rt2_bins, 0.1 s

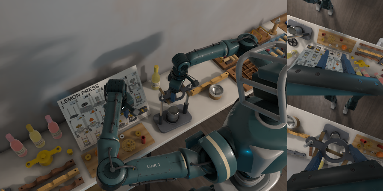R 432 48 251, 0 0 -100, -53 85 0, 83. L 401 360 331, 1 0 -100, -8 100 0, 40. Base. Camera -160 587 1321, 50 -30 -81, -53 -85 -1

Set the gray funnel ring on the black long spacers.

0 128 128 125 128 128 128 88 128 128 128 128 128 128 163 128 128 128
